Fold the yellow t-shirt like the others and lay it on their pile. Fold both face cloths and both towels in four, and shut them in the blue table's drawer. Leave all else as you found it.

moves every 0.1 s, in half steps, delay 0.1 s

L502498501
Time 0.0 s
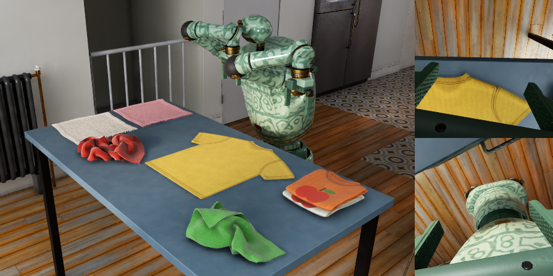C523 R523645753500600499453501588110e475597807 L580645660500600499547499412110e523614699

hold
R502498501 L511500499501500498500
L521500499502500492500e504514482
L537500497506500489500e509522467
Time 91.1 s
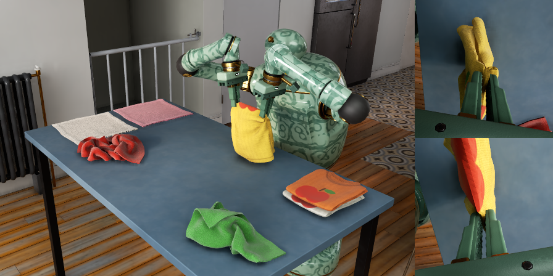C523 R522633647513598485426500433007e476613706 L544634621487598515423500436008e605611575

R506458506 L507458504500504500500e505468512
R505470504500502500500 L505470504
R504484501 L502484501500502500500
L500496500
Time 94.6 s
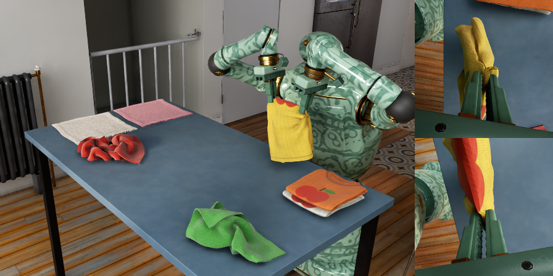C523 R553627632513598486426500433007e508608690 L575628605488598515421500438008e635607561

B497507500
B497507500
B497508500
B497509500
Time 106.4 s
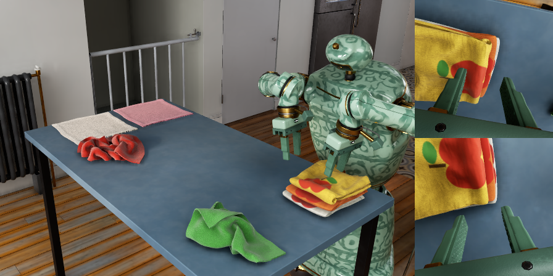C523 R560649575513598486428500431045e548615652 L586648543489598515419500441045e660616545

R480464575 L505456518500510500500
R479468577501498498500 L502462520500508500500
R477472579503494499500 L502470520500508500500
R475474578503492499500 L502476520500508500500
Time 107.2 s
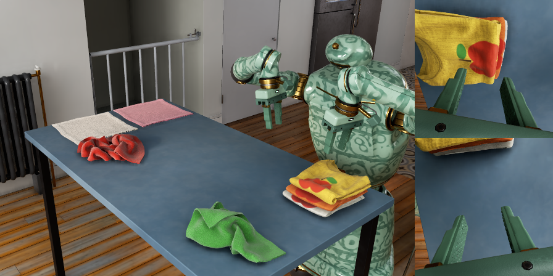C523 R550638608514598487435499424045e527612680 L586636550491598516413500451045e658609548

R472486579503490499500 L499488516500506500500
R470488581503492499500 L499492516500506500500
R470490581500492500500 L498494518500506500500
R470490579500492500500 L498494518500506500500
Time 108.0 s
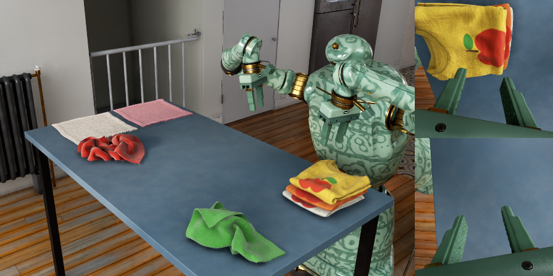C523 R539634634515598489442500418045e520611705 L585634556492598517409500458045e657607549

hold
hold
B500499500
L502498501 B500495500
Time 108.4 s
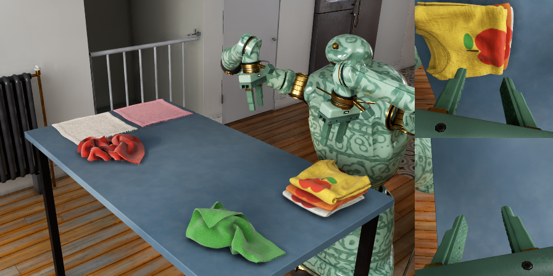C523 R539634635515598489442500418045e520611705 L585634556492598517409500458045e656608549

B501489500
B502483500
B502477500
B502471500
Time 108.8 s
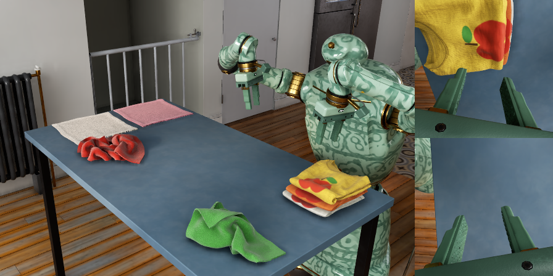C523 R535634638515598489442500418045e517611708 L582634560492598517409500458045e654607552

B503466500
B503461500
B504456500
B504451500
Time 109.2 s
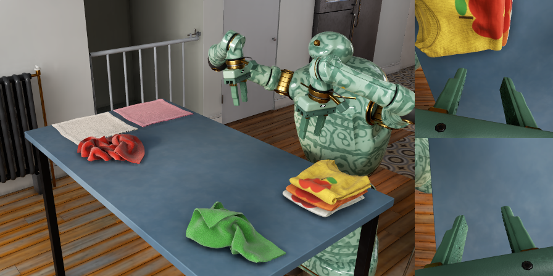C523 R523634651515598489442500418045e504611722 L569634573492598517409500458045e640608565

B505447500
B505443500
B505439500
B505436500
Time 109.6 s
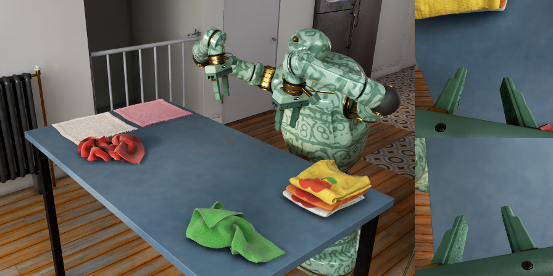C523 R506634669515598489442500418045e486611739 L552634590492598517409500458045e623607583

B506433500
B506431500
B506429500
B506427500
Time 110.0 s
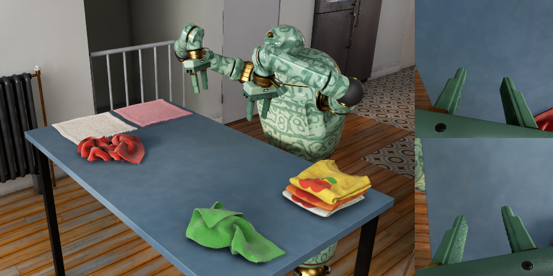C523 R487634687515598489442500418045e471611755 L533634608492598517409500458045e607607598

B506426500
B506426500
B506426500
B506426501
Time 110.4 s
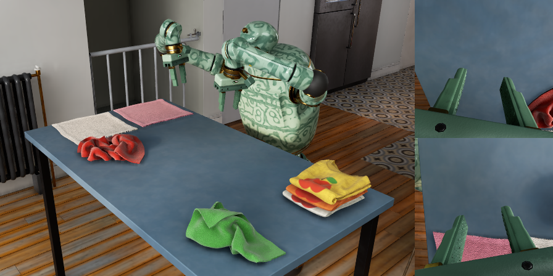C523 R465634710515598489442500418045e448611777 L511634631492598517409500458045e585607621

B506427500
B506428500
B506430500
B506433500
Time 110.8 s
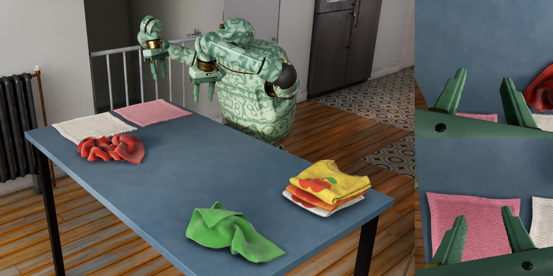C523 R440634735515598489442500418045e421611805 L486634656492598517409500457045e557607649

B506436500
B505438500
B505442500
B504446500
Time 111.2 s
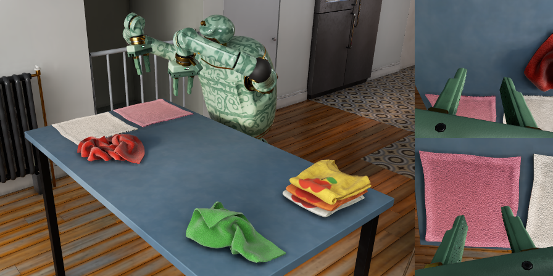C523 R421634754515598489442500418045e402611824 L467634676492598517409500457045e538607668

B504450500
B504455500
B504460500
B503465500
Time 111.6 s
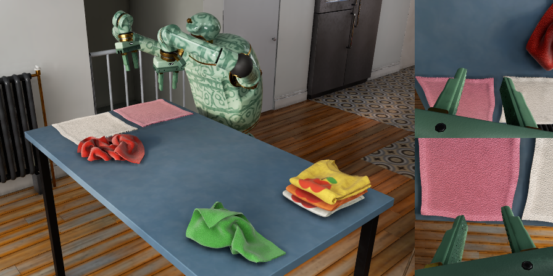C523 R408634767515598489442500418045e391611836 L454634688492598517409500458045e527607679

B502470500
B502476500
B502481500
B501487500
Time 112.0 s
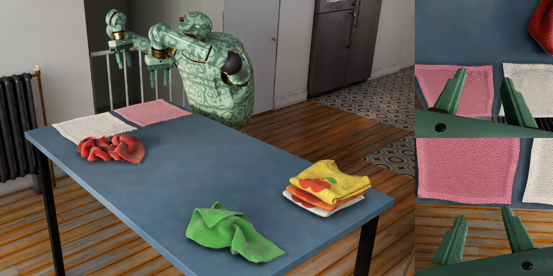C523 R399634776515598489442500418045e380611846 L445634698492598517409500457045e517607690

B500493500
hold
hold
hold
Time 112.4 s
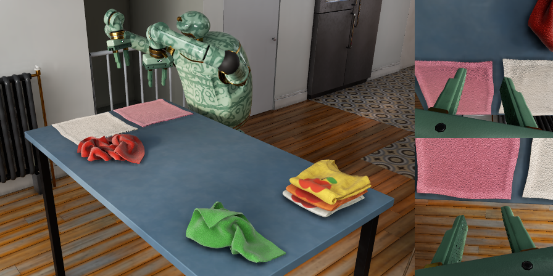C523 R398634777515598489442500418045e379611848 L444634699492598517409500457045e516607691

hold
hold
hold
B499500500
B490498500
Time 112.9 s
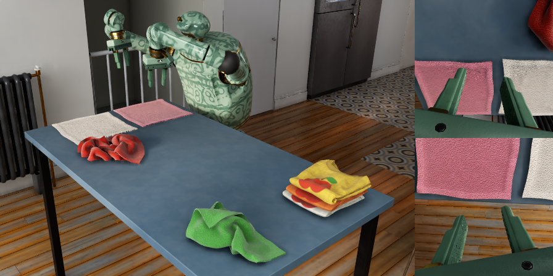C523 R398634777515598489442500418045e379611848 L444634699492598517409500457045e516607691

B476495499
B464492499
B461489501
B467489502
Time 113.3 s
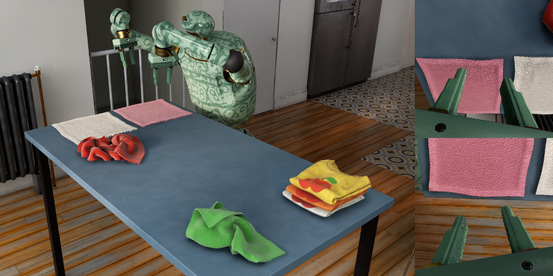C523 R407633788515598489442500418045e387611859 L453633710492598517409500458045e524607702

B481495499
hold
hold
hold
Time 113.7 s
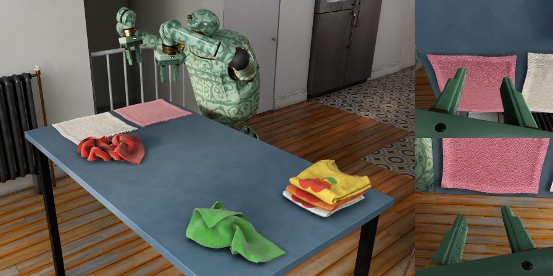C523 R409634792515598489442500418045e390611863 L455634713492598517409500458045e526608706

hold
hold
hold
R496510494500502500495 L493510502500498500496
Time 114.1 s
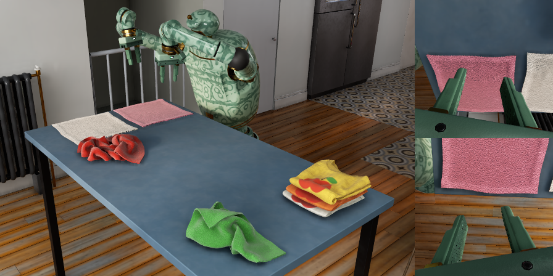C523 R409634792515598489442500418045e390611863 L455634714492598517409500458045e526607706

R490520486501502503500 L485520508498498499500
R482534477501504503500 L475534511496496499500
R478542470501504503500 L469542513496494499500
R477546467503506503500 L464548514496494499500
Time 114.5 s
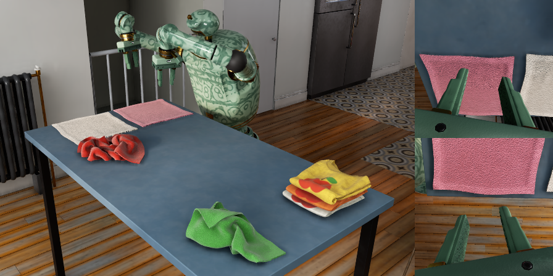C523 R406641788514599490440500420040e390614860 L450641715493599515411500455041e522611705

R477546467503506505500 L464548514496494499500
R476548469503506505500 L466546514496494499500
R476546469503506505500 L466546514496494499500
R476546469503506505500 L467548512497494497500
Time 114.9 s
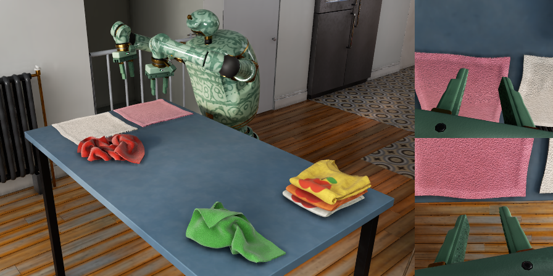C523 R400651780510599492436501423040e389618854 L442651718494599512413500451041e515616706

R479548468503506503500 L469548513497492497500
R478548470503508505500 L469550513496492499500
R479550472503508505500 L469550511494492498500
R481550473503508505500 L472552510494490498500
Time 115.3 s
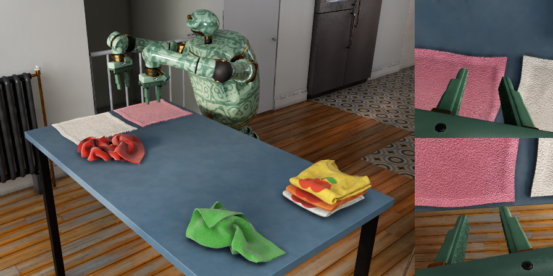C523 R395662774507600494432501426040e390623848 L435663721495600508416501446041e508621707

R482554477504510506500 L474554508494490498500
R488556484503508505500 L481556507494492498500
R494558487501504504500 L488558505
R496560492 L490560505498498499500
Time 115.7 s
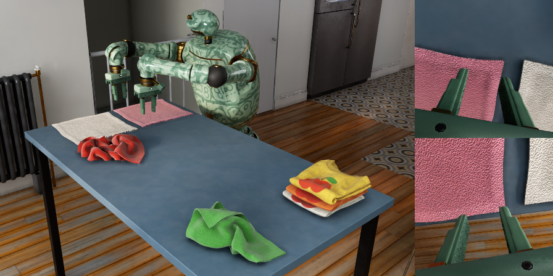C523 R392674769504600496429500430040e390629843 L431675722497600504419500441041e504628708

R498558493 L492560504
R499548496 L495548503
R501534498 L497532501
R502516501 L499514502
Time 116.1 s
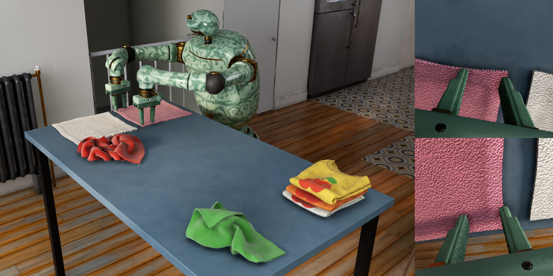C523 R392684768504600496428500430040e390635843 L429685722497600504419500441041e502633709

hold
L500502500
L500502500
R502506501500500500490 L500502500500500500490
R505506504 L505502504
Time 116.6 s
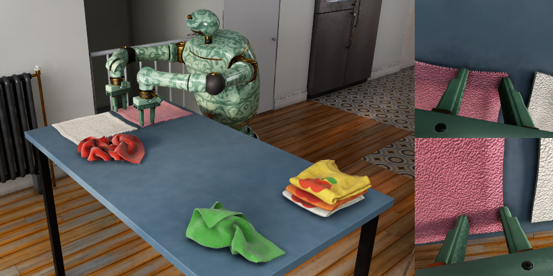C523 R392685768503600496428500430039e390636843 L429686722497600504419500441041e502634709

R508506507 L508504507500500500497
hold
R505506504
hold
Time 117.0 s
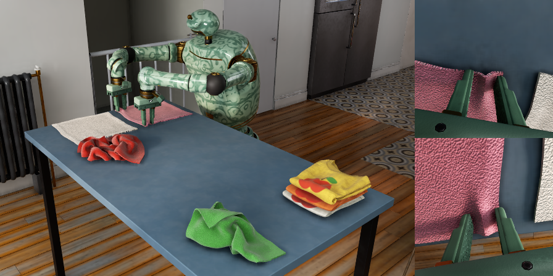C523 R393685769503600496428499430029e390636843 L430686723497600504419500441028e503634708

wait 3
R506506506501500498490 L507502504500500500490
R510506509 L510502507
R506506506500500500497
R503506503
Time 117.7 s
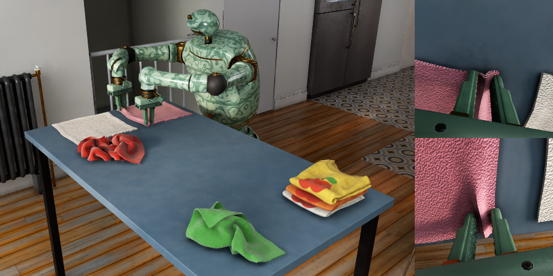C523 R394685770503600496428500430017e390636844 L431686724496600504419499441018e504634708

hold
hold
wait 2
R506506506503500499491 L507504504501500498491
R511506510503500499491 L510504507501500498491
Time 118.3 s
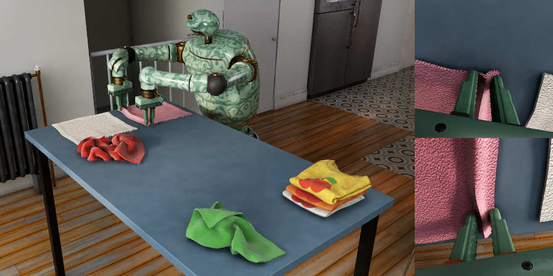C523 R394685770503600496428500430008e389636844 L432686724497600504419500441013e504634708

L508502507500500500493
R504506506500500500495
hold
R501506503
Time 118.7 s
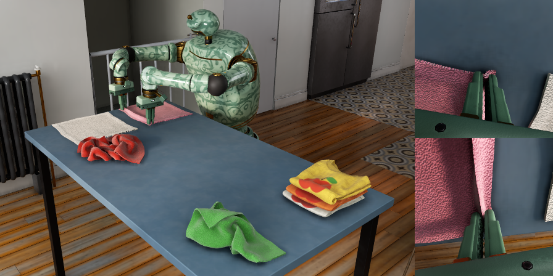C523 R395685771503600496428499430004e389636845 L432686725496600504419499441005e505635707

hold
L502504501501500498490
hold
hold
R503496503 L506494502
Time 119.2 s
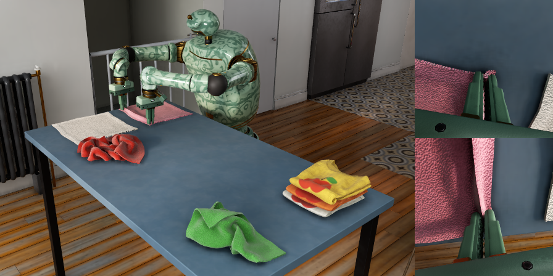C523 R395685771503600496428499430004e389636845 L432686725497600504419500441004e504635707

R506486506 L509482505
R513472511 L514470509
R518460514 L518460514
R522458517 L522458517
